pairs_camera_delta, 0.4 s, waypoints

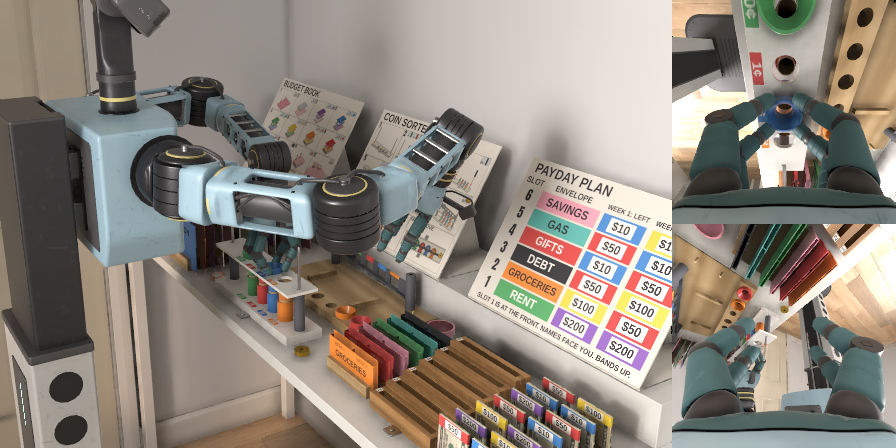R 108 31 1514, -41 81 43, -32 32 -89, 59, tips 19 -38 131, 19 38 131, -19 38 131, -19 -38 131. L -128 82 1761, 0 94 34, 85 -18 49, 16, tips 19 16 130, 19 -16 130, -19 -18 130, -19 18 130. Base. Camera 788, 0 -94 -34

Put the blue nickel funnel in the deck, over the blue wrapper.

R: position x=+0 y=+0 z=+0 thumb thumb_x=+0 thumb_y=+0 thumb_z=+0 index index_x=+0 index_y=+0 index_z=+0 middle middle_x=+0 middle_y=+0 middle_z=+0 ring ring_x=+0 ring_y=+0 ring_z=+0 | L: position x=+0 y=+0 z=+0 grip=+8 thumb thumb_x=+0 thumb_y=+5 thumb_z=+0 index index_x=+0 index_y=-5 index_z=+0 middle middle_x=+0 middle_y=-5 middle_z=+0 ring ring_x=+0 ring_y=+5 ring_z=+0 | base forward=+0 left=+0 turn_left=+0.0
